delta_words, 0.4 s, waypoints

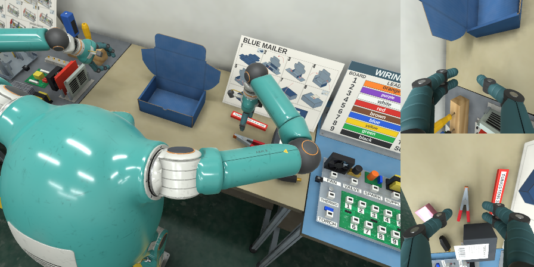R 216 810 665, 4 100 1, 37 -2 93, 54, tips 0 -36 145, 12 35 146, -12 35 146. L -334 748 907, 46 74 49, -28 65 -71, 34, tips 0 26 145, 12 -25 147, -12 -25 146. Base. Camera 1734, 4 80 59, 100 -5 0

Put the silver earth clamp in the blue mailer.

R right 25 down 51 near 20 tipnear 1 cw 9 tipleft 2 open 1t500500500i500500500m500500500 L right 1 away 1 tipaway 0 close 1t500500500i500500500m500500500 B500500500
